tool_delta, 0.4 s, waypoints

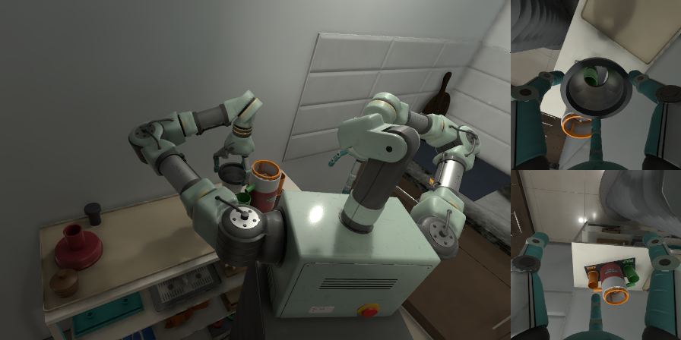R 398 525 723, 0 100 0, -100 0 -9, 142, tips 0 -82 147, 71 41 147, -71 41 147. L 35 602 774, -1 100 0, -100 -1 -3, 102, tips 0 60 147, 51 -29 147, -51 -28 147. Base. Camera 1672, 10 60 79, 99 -17 0

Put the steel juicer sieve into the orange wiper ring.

R500499500 L398390449501499503485t500490501i484508500m515508500 B500500500
